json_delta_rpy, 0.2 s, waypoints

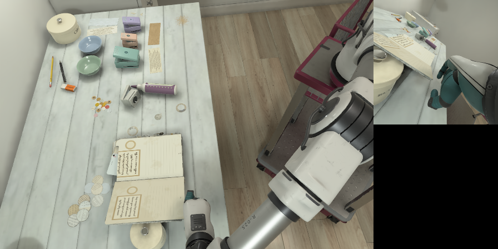R 933 -224 820, -18 -18 -97, -68 -68 26, 20, tips 17 23 106, 17 71 107, 6 44 74, -10 40 66. Camera 1020 -100 1552, -33 -38 -86, -66 75 -7

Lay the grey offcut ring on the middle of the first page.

{"arm": {"position": {"x": -0.8, "y": -1.1, "z": 2.1}, "rotation": {"roll": 0.6, "pitch": -0.4, "yaw": 0.0}, "grip": 0.21, "thumb": {"thumb_x": 0.0, "thumb_y": -1.5, "thumb_z": 0.0}, "index": {"index_x": 0.0, "index_y": 1.5, "index_z": 0.0}, "middle": {"middle_x": 0.0, "middle_y": 0.0, "middle_z": -0.5}, "ring": {"ring_x": 0.0, "ring_y": 0.0, "ring_z": 0.1}}}
